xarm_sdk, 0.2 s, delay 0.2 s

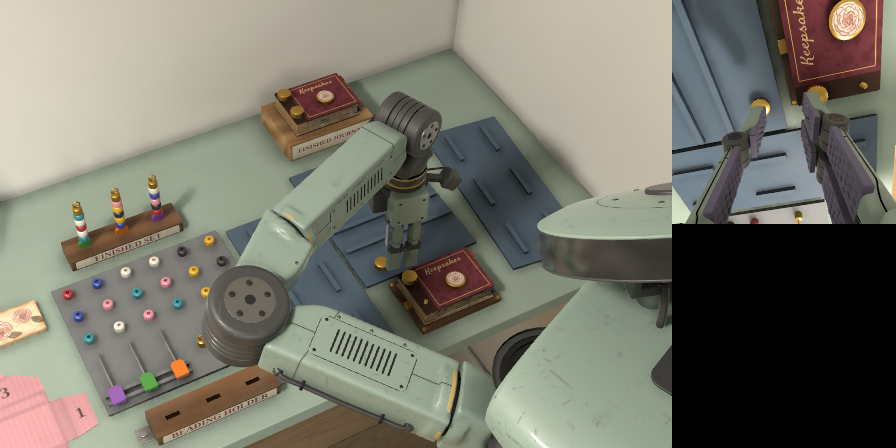R 588 -210 79, 0 0 -100, -83 56 0, 32. Base. Camera -27 692 1328, 42 -52 -74, -76 -64 2
arm.set_servo_cartesian([587.6, -210.5, 79.1, 179.7, 0.0, -124.1])
arm.set_gripper_position(225)
base.move(0.0, 0.0, 0.0)

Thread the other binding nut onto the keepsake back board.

arm.set_servo_cartesian([605.9, -213.9, 66.2, 180.2, 0.1, -79.1])
base.move(-0.1, 0.2, 0.0)
